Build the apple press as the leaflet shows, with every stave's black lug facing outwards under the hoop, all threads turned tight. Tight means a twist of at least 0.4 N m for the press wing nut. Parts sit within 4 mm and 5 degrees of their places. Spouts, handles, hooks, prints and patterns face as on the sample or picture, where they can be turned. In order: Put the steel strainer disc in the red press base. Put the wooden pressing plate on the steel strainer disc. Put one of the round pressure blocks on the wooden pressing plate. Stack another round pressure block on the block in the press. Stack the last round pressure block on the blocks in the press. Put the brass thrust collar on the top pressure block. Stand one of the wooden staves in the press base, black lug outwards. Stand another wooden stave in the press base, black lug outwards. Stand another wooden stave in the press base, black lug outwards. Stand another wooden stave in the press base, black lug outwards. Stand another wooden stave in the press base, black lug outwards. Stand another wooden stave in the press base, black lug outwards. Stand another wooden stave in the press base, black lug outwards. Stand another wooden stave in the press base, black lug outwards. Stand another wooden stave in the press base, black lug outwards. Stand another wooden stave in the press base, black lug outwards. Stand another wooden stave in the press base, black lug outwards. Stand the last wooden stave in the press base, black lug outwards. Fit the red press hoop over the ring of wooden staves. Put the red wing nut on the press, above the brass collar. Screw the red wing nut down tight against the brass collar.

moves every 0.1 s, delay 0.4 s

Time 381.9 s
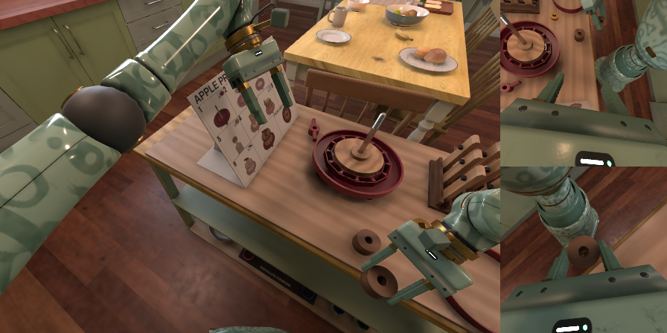C552 R561612268443576470453500588052e637542235 L514566339544577453427499431070e451542306 E501551

E454487
E421477
E397470
E391468
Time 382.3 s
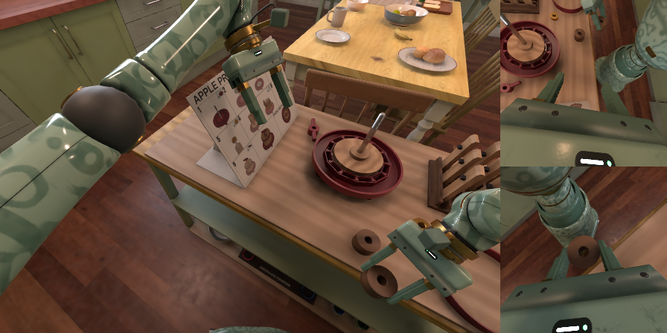C552 R561612268443577469453500588052e637542236 L514566339544577453428499431070e451542306 E501551

E406473
E437482
hold
hold
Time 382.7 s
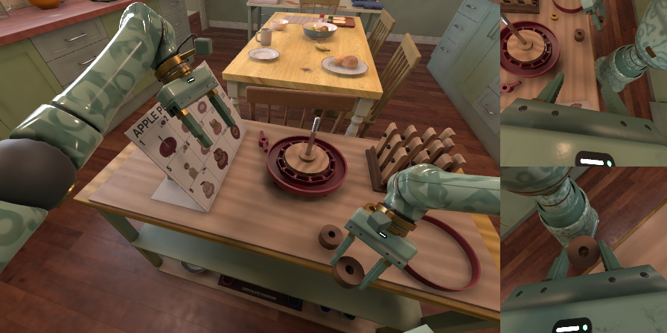C545 R543614287459577450423500564052e626544285 L472568335558577473459499409070e427544281 E479545

hold
hold
hold
hold
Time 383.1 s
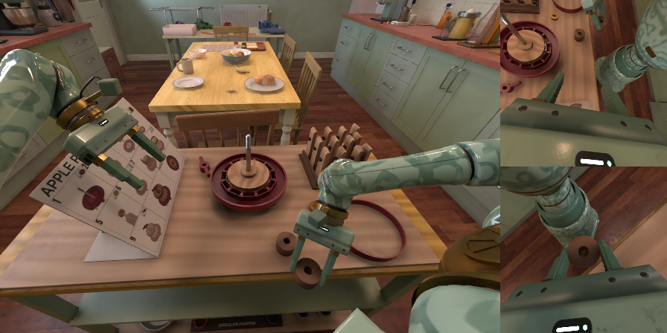C542 R530615294471577443411500546052e611546310 L451570326563577486479499402070e417546263 E466542

R499494501
R498486504500501500500
R494476513500504500500
R489469523500508500500
R486466532500510500500
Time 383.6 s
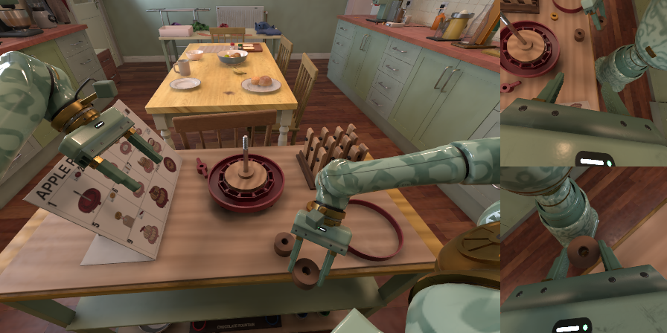C542 R529614294471577443411500546052e610546310 L450570325563577486480499402070e417546263 E466541

R483465538500512500500
R482467541499512501500
R481469543499512501500
R481470543500512500500
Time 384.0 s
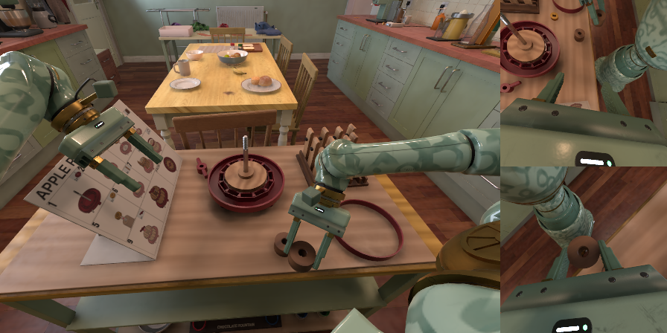C542 R525603303465577446416500554052e611543311 L450570325563577486480499402070e417546263 E466541

R480471544501511500500
R480473544500511500500
R480474545500511500500
R480475545501511500500
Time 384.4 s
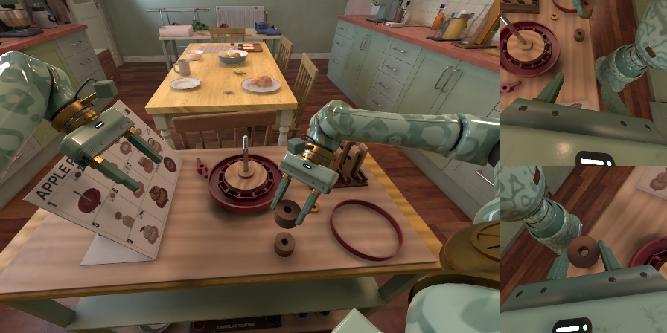C542 R517589322456576453427501569052e606546315 L450570325563577486480499402070e417546263 E466541

R480476547501512500500
R480478548500513500500
R479480549501513500500
R479484549501514500500e470494515
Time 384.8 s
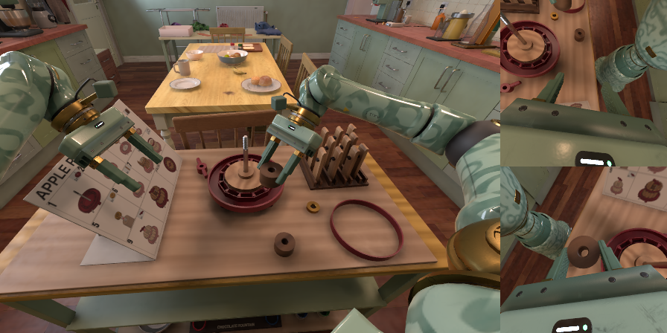C542 R509578341449577460439501579052e595550323 L450570325563577486480499402070e417546263 E466541

R480488547501515500500
R484498539501513500500
R488506529501510500500
R494508516501506500500
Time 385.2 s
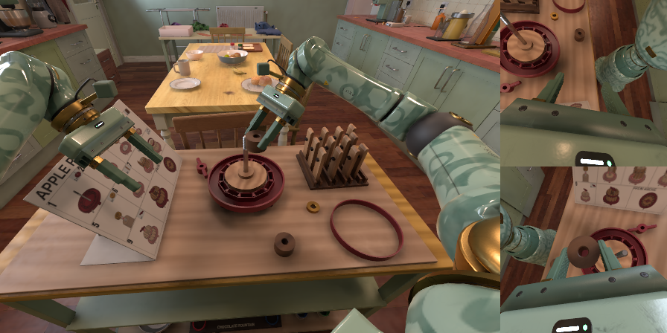C542 R501570359444576469452501588052e585550329 L450570325563577486480499402070e417546263 E466541

R498506506
hold
hold
hold
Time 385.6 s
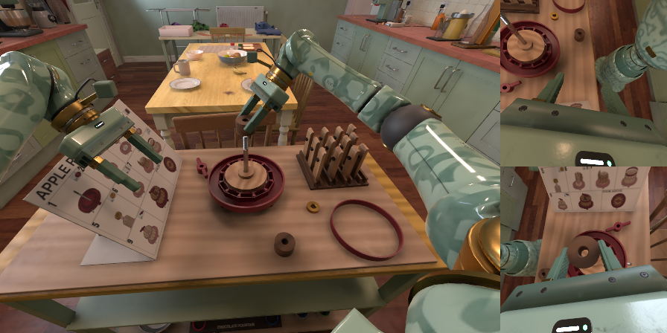C542 R495570375439576479468501595052e574548334 L450570325563577486480499402070e417546263 E466541

hold
hold
R501499498
hold
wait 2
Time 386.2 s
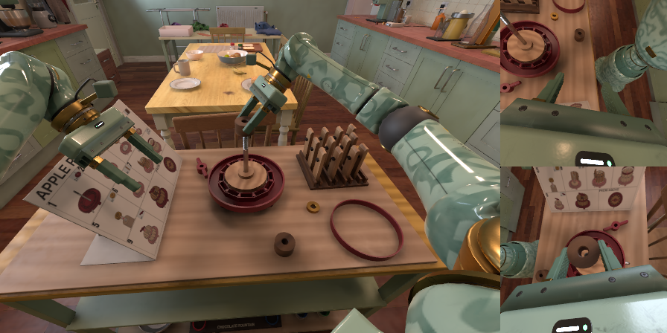C542 R495571375439577480468500595052e574549334 L450570325563577486480499402070e417546263 E466541

R500504500
R501509501
R501512501500500499500
R501513500
R500516499
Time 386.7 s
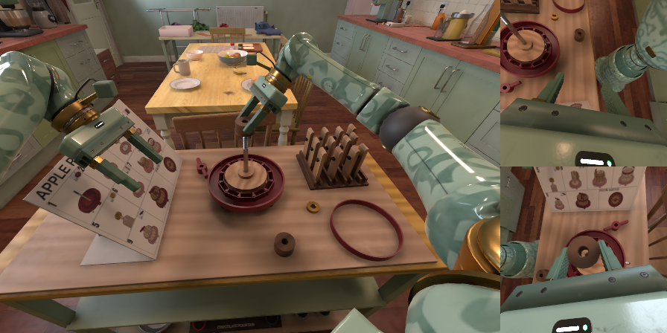C542 R495571375439577480468500595052e574549334 L450570325563577486480499402070e417546263 E466541

R500520499
R501531499500500500500
R501538499
R500542499
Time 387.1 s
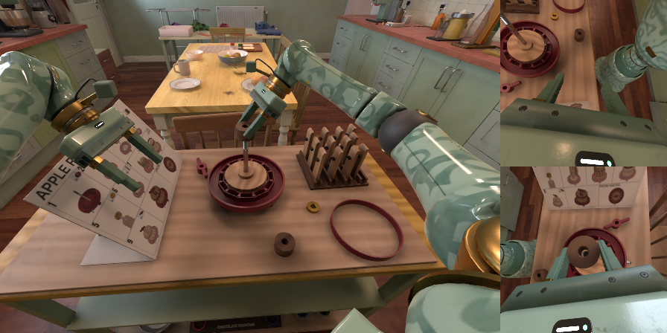C542 R495575375440577480468500595052e574551333 L450570325563577486480499402070e417546263 E466541

R500544498
R501540499
R501534499
R501524498
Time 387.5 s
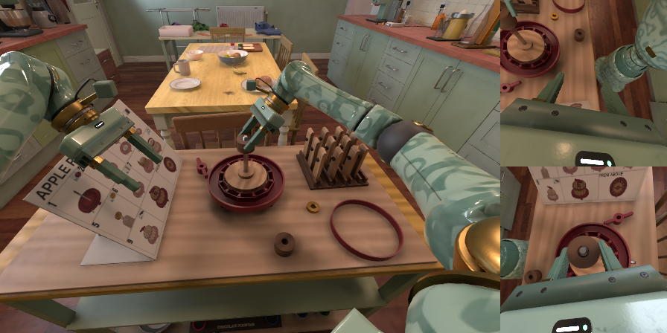C542 R495590376439577480468500595052e574558332 L450570325563577486480499402070e417546263 E466541

R501515498
R501507498
hold
hold
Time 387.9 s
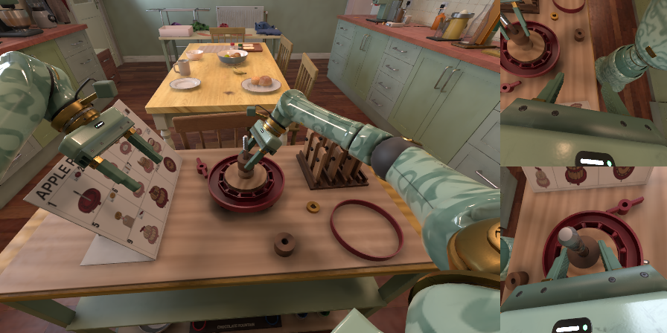C542 R495606376439577480468500595052e573565330 L450570325563577486480499402070e417546263 E466541

R501500498500500499520
hold
hold
hold
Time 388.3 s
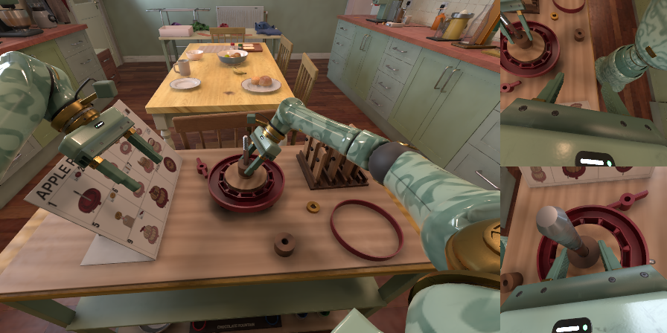C542 R495609376439577480469500595052e573566329 L450570325563577486480499402070e417546263 E466541

R502496501
R505491502
R512483504
R519475506
R523472505500499501500
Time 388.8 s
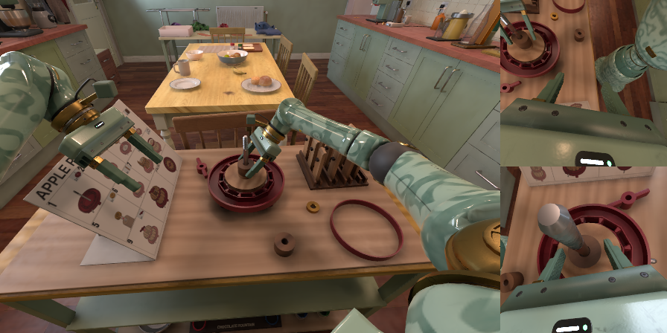C542 R495609375440577480469500595072e573566329 L450570325563577486480499402070e417546263 E466541

R523474500500498501500
R522481487500494500500
R524488470500489500500e528488491
R526495457500486500510
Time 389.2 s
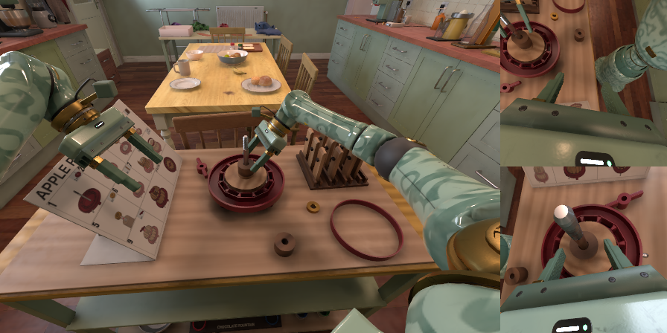C542 R500603377440577480469500595072e576562330 L450570325563577486480499402070e417546263 E466541

R526501451500486500500
R524507448499486500500
R522511447499486500500
R520516448499486501500
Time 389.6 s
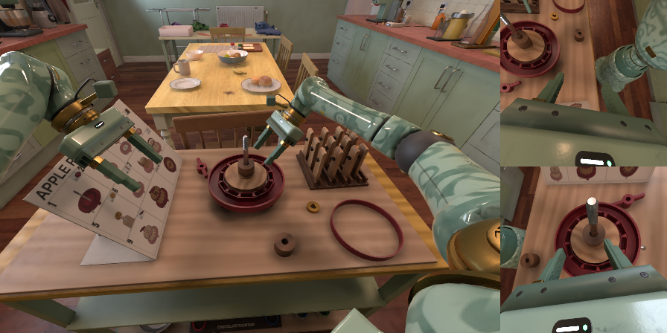C542 R511595370442577474459499591078e589556326 L450570325563577486480499402070e417546263 E466541

R519521448499486500500
R516527451499487500500
R511533457500488500500
R507535466500490500500
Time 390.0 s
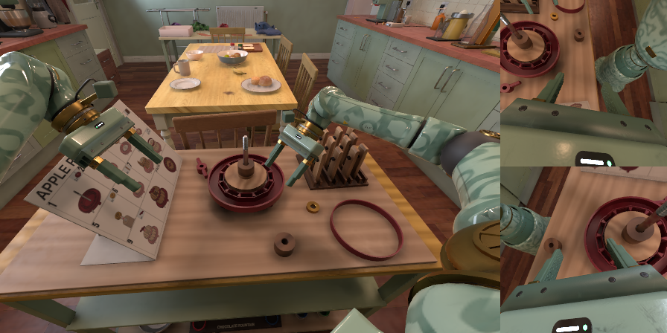C542 R520597351447577465444499583082e600553319 L450570325563577486480499402070e417546263 E466541

R503532477499494500500
R500524488
R499513495500499500500
R500505498
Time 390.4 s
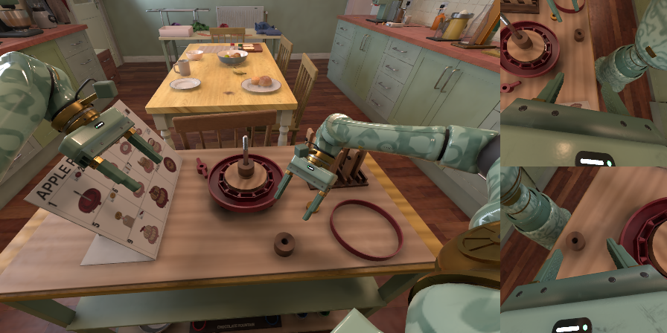C542 R527610329456577454428500569082e608550313 L450570325563577486480499402070e417546263 E466541

hold
hold
hold
R498503497
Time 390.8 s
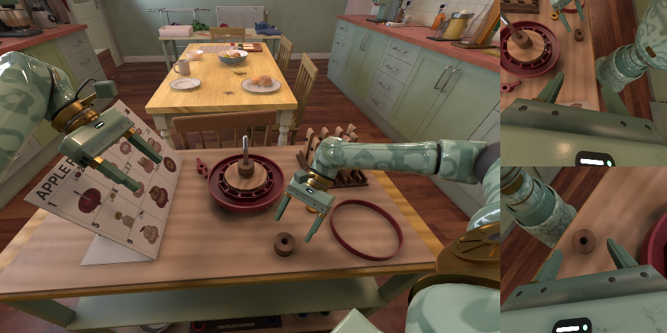C542 R527619324457577452425500566082e607553313 L450570325563577486480499402070e417546263 E466541

R495509494
R492516489
R490520487
R491517489
R494512492
